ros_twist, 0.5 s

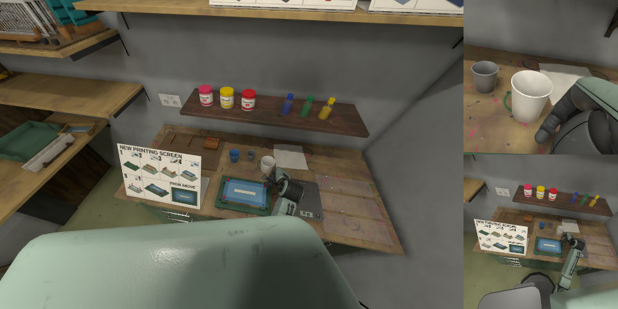R 260 463 75, -30 21 -93, 60 80 -1, 10, tips 24 36 148, 21 78 150, 8 52 90, -13 48 80. Base. Head 86 52. Camera 34 73 811, 5 62 -78, 100 -7 0

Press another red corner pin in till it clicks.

twist: {linear: {x: -0.002, y: 0.006, z: 0.041}, angular: {x: 0.00, y: 0.00, z: 0.00}}
gripper: {position: 0.016}
thumb: {thumb_x: -0.009, thumb_y: -0.003, thumb_z: 0.001}
index: {index_x: 0.000, index_y: 0.000, index_z: 0.000}
middle: {middle_x: 0.000, middle_y: 0.000, middle_z: 0.000}
ring: {ring_x: 0.000, ring_y: 0.000, ring_z: 0.000}
cmd_vel: {linear: {x: 0.000, y: 0.000}, angular: {z: 0.000}}
head: {pan: 0.00, tilt: 0.00}
